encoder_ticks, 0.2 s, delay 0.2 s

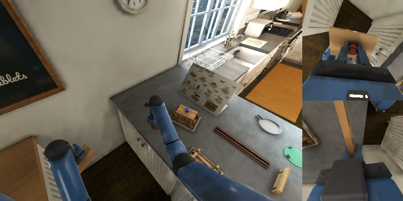R joints -21 31 80 0 -111 151, 574 -24 132, 0 0 -100, -77 64 0, 16. L joints 30 -6 133 0 -114 -150, 361 378 144, 20 11 -97, 85 -51 11, 29. Torso joints 816. Base. Head 0 45. Camera 112 0 829, 71 0 -71, 0 -100 0
1808,2406,2956,2050,780,3767,16,2391,1978,3563,2049,751,337,29,816,0,0,2048,2049,2560

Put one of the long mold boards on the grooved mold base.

1811,2397,2978,2051,771,3764,0,2388,1970,3578,2048,749,339,0,816,-9,-6,2043,2049,2560
